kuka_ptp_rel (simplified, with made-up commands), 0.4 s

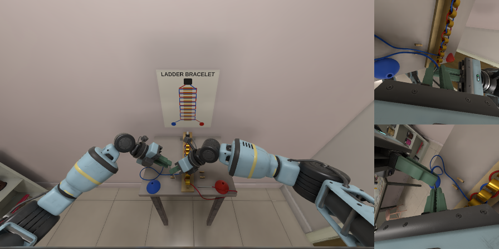R joints 74 25 -81 97 81 -46 18, 430 63 105, 1 71 -70, 70 -50 -50, 3. L joints 50 33 -41 100 81 -75 41, 455 90 119, 0 -71 -71, 0 -71 71, 15. Torso joints 488. Base. Head 0 40. Camera 137 0 621, 77 0 -64, 0 -100 0

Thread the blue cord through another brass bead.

R: GRIP(0.5)
L: PTP_REL {A1 0.02, A2 -0.06, A3 -0.03, A4 0.04, A5 -0.06, A6 0.00, A7 0.09}
L: GRIP(0.4)
